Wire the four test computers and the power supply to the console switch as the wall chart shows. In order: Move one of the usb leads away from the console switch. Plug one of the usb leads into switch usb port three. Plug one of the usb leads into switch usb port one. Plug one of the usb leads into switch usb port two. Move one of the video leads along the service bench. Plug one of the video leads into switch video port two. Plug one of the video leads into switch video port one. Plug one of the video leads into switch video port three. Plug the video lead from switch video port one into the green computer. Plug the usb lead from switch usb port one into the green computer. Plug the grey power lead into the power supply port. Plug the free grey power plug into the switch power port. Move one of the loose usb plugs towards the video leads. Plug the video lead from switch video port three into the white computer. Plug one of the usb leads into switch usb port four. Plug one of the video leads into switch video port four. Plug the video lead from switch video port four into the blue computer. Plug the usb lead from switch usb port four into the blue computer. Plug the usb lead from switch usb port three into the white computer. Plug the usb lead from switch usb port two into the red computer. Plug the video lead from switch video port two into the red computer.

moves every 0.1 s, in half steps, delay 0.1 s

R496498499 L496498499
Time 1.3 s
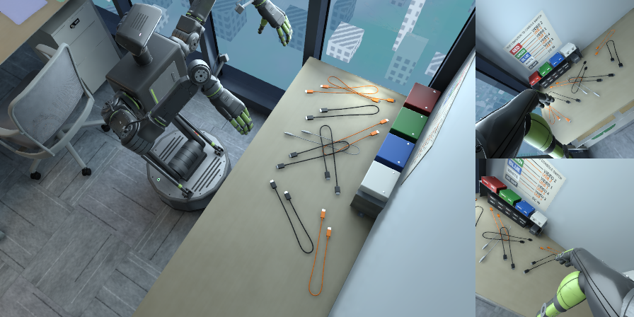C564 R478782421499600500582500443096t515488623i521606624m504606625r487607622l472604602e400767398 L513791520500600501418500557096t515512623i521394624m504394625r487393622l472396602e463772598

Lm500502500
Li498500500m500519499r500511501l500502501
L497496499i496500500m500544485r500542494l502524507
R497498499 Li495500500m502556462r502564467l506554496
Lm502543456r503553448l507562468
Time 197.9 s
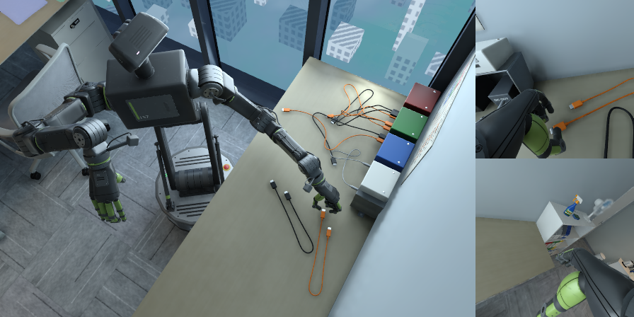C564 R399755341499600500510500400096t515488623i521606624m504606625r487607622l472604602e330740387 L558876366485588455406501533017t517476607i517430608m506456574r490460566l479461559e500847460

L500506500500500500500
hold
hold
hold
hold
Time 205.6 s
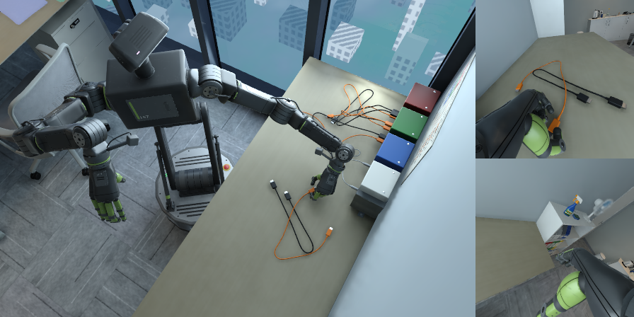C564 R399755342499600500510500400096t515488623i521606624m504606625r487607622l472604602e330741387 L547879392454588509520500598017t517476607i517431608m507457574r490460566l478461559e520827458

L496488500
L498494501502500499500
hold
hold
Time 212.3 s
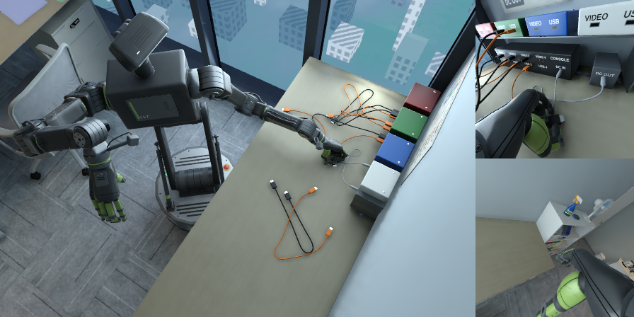C564 R399755342499600500510500400096t515488623i521606624m504606625r487607622l472604602e330741387 L575884422509587451402500481010t517469605i517432607m506456571r490460563l479460557e483854485

Li501506498m500500497r500500497l500500498
Lm500500497r500500497l500499498
Lt501497499m500500497l500499498
Lt500497499m500500497r500499497l500499498
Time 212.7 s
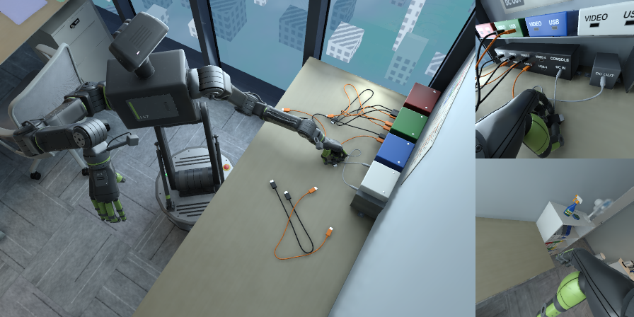C564 R399755342499600500510500400096t515488623i521606624m504606625r487607622l472604602e330741387 L575884422509587451402500481008t518468605i518433607m506456567r490460559l479460554e483854485

Lt500497499i500507498m500500497l500499498
Lm500499498l500499498
Li501507498m500499498r499499499
Lt500497499
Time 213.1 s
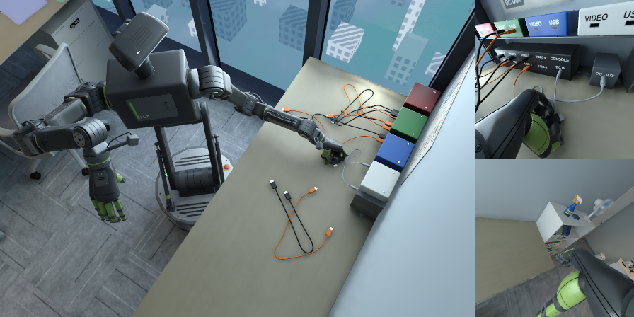C564 R399755342499600500510500400096t515488623i521606624m504606625r487607622l472604602e330741387 L575884422509587451402500481008t518467605i517433607m506456564r490459557l478458551e483854485

Lm500499499r499498499
hold
hold
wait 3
L498496501500500500500
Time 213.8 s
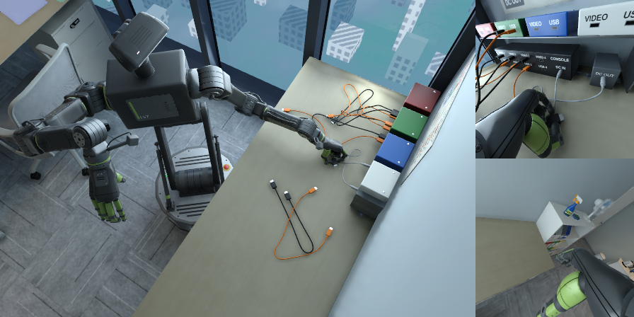C564 R399755342499600500510500400096t515488623i521606624m504606625r487607622l472604602e330741387 L575884422509587451402500481008t518467605i518433607m506455563r490457556l478458551e483854485

hold
L497498502
Lt500496499
L498496501
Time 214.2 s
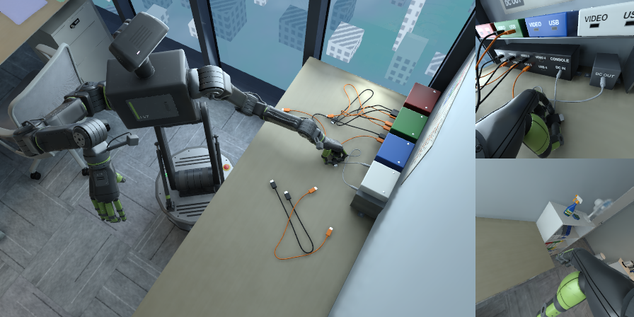C564 R399755342499600500510500400096t515488623i521606624m504606625r487607622l472604602e330741387 L576884422509587451402500481008t518467605i518434607m506455563r490457556l478458551e484853485

hold
hold
Li500507498
hold
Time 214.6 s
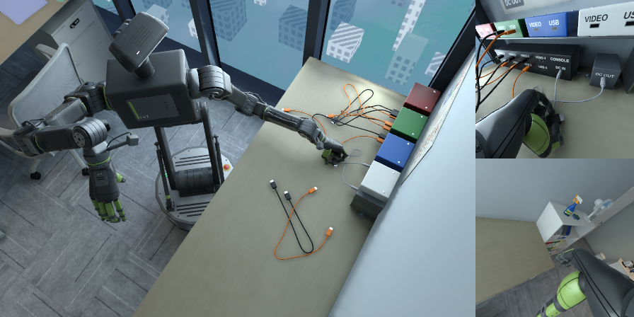C564 R399755342499600500510500400096t515488623i521606624m504606625r487607622l472604602e330741387 L576884422509587451402500481008t518467606i518434607m506455563r490457556l478458551e484853485

L495498503t500498498i500505498m500501502r500500501l500500501
L492500502t500504501i500500499m500502507r500501504
L492502502t499508502i499497500m500501507r500502508l501502505
Lt499509502i499497500m500502508r500502505l501503507
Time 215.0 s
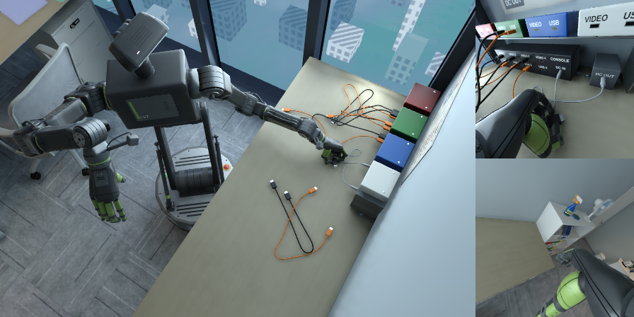C564 R399755342499600500510500400096t515488623i521606624m504606625r487607622l472604602e330741387 L576884422509587451402500481008t518468606i517433608m506456565r490458557l478458552e483854485

L497498502i500498500m500500506r500500503
L497496502t500503499r500500502l500501505
L498496501
Lt500500499i500501499m500499501r500500502l501500503
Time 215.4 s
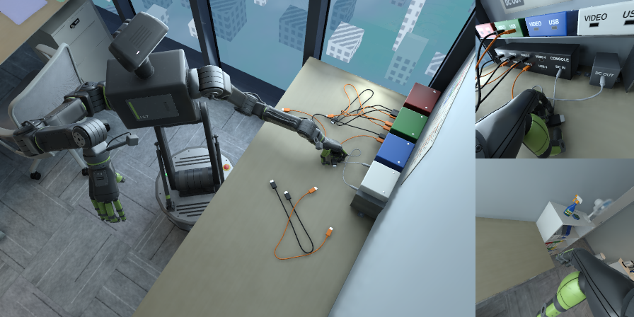C564 R399755342499600500510500400096t515488623i521606624m504606625r487607622l472604602e330741387 L575884422509587451402500481018t517476607i517429608m506457573r490459563l479461559e483854485

Lr500500502
L498496501m500499501l501499501
Li500501500r500501501
hold
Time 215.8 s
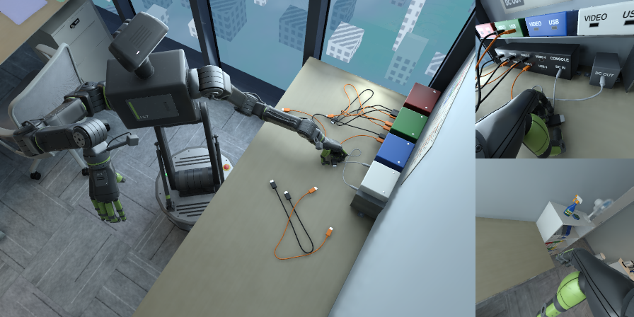C564 R399755342499600500510500400096t515488623i521606624m504606625r487607622l472604602e330741387 L575884422509587451402500481019t517477606i517429607m506456574r490459566l479461561e483854485

Lt500497500i500504500l500500499
Lt501495500i501505500
Li501505500m500501500
Lt500497500i500505500l500500499
Li500506500
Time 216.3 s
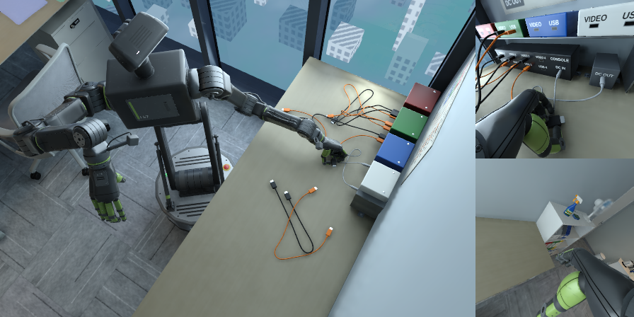C564 R399755342499600500510500400096t515488623i521606624m504606625r487607622l472604602e330741387 L575884422509587451402500481014t518473607i517432608m506456574r490460566l479461561e483854485

Lt500499500i500501499
Lt500502499i501503498
Lt500498498i501506497m500500498r500500498l500500498
Lt500497498i501507497m500500497r500500497l500500497
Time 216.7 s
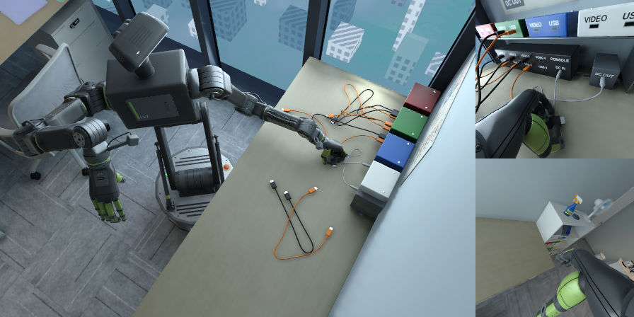C564 R399755342499600500510500400096t515488623i521606624m504606625r487607622l472604602e330741387 L575884422509587451402500481012t517472607i517432608m506457574r490460566l479461560e483854485

Lt500496499i501507498m500500497l501500497
Li501507498m500500497r500500497l501499497
Lt500497499m500500497r500500497
Lt500496499i501507497m500500497l500500498
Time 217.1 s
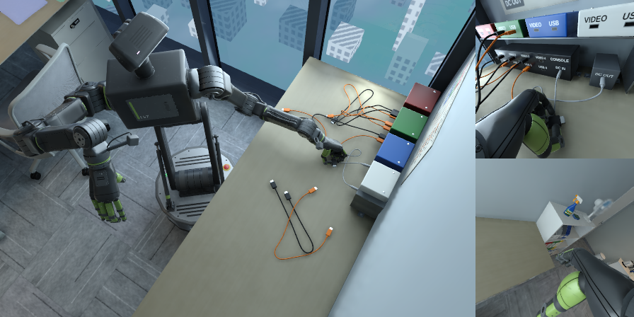C564 R399755342499600500510500400096t515488623i521606624m504606625r487607622l472604602e330741387 L575884422509587451402500481009t517470605i518435608m507457571r490460563l479461557e483854485

Li501508497m500500497r500500497l500500498
Lm500500497l500500498
Lm500500497r500499497l500499498
Lt500496498m500500497l500499498
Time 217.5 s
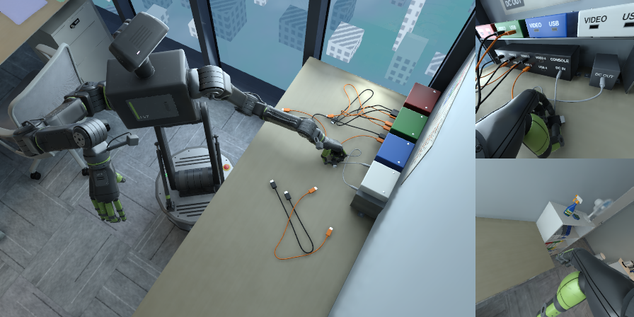C564 R399755342499600500510500400096t515488623i521606624m504606625r487607622l472604602e330741387 L575883422509587451402500481008t517469606i518435608m507457567r490460559l479460554e483854485

Lr500499498l500499498
Lm500499498r500499498
Li501508497r500499499l500499499
Lm500499499r500499499
Lt501496499m500499499r500498499
hold
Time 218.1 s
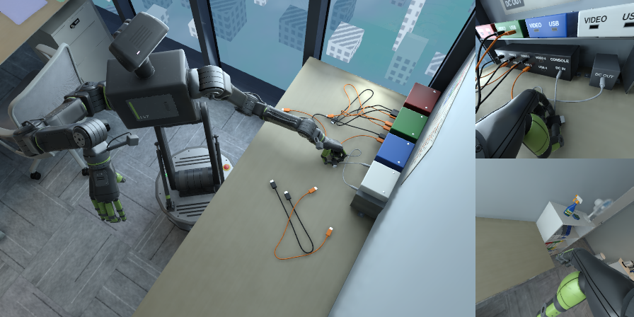C564 R399755342499600500510500400096t515488623i521606624m504606625r487607622l472604602e330741387 L576883422509587451402500481008t517469605i518436608m507456563r490458556l478458551e483854485

hold
hold
hold
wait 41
L498496501500500500500
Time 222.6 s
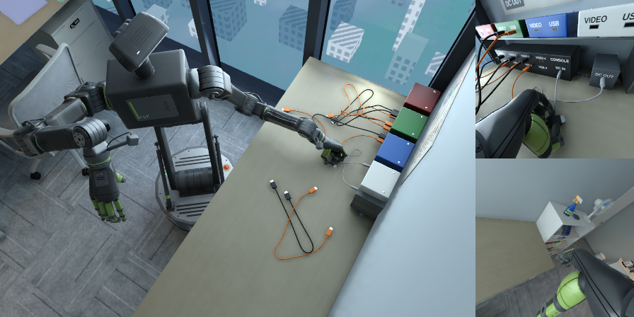C564 R399755342499600500510500400096t515488623i521606624m504606625r487607622l472604602e330741387 L576883422509587451402500481008t518469606i518436608m507455563r490457556l478458551e483854485

hold
L497498502t500495498i501508497
hold
hold
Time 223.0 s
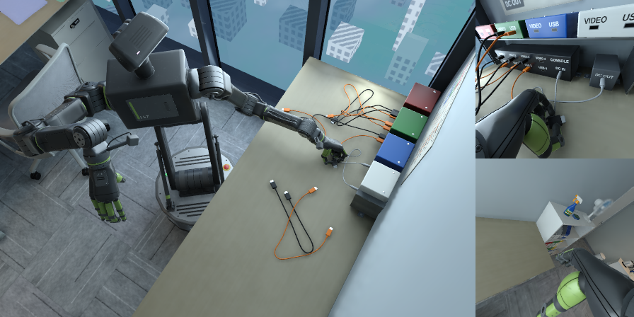C564 R399755342499600500510500400096t515488623i521606624m504606625r487607622l472604602e330741387 L576883422509587451402500481008t518469606i518436608m507455563r490457556l478458551e484853485

L498496501
hold
hold
L497498502
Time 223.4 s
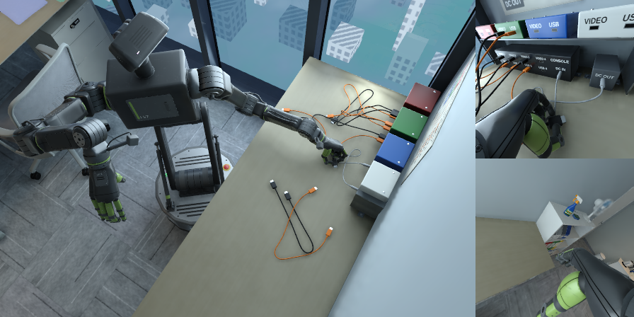C564 R399755342499600500510500400096t515488623i521606624m504606625r487607622l472604602e330741387 L576883422509587451402500481008t518469606i518437608m507455563r490457556l478458551e484853485

hold
Lt500499499i501503498m500501503r500501502l501501502
Lt499504501i500497499m500502507r500502506l501503504
Lt499506500i499494500m500501507l501502507
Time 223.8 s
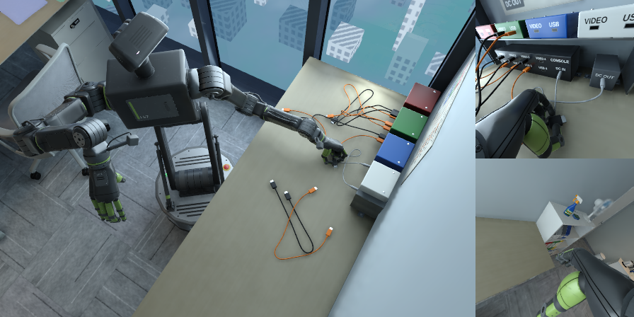C564 R399755342499600500510500400096t515488623i521606624m504606625r487607622l472604602e330741387 L576883422509587451402500481008t518469606i518437608m507455563r490457556l478458551e484853485

Lt499507500i499494500m500500506r500502508
Lt499504500m500500506l500500504
Lt500501500r500501503
Lr500500501
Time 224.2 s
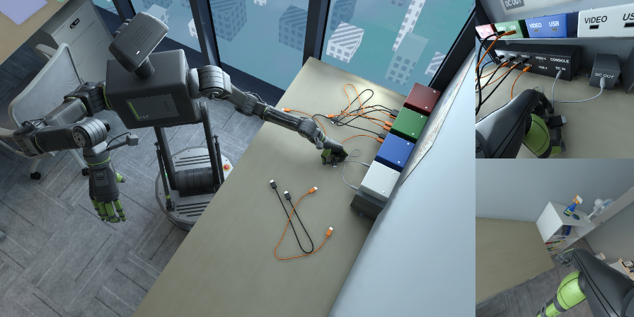C564 R399755342499600500510500400096t515488623i521606624m504606625r487607622l472604602e330741387 L576883422509587451402500481018t517476606i517430608m507456572r490460565l479460558e484853485

hold
Ll500500501
L498492501
L496482500
L494474501i500501500
